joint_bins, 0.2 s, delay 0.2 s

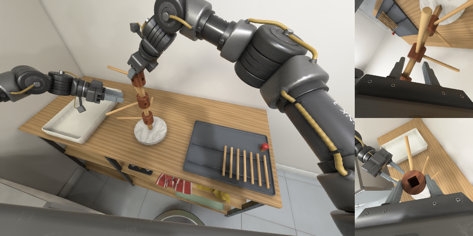R joints 98 -11 -77 59 -65 -4 97, 605 214 419, 29 57 -77, 90 -44 0, 57. L joints 79 67 -86 97 -34 33 -102, 564 300 313, 27 -83 -49, 87 43 -26, 46. Torso joints 856. Base. Camera 124 8 727, 64 6 -77, 9 -100 0

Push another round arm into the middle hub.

128 128 128 128 128 128 128 109 97 120 145 116 177 149 129 182 128 128 128 128
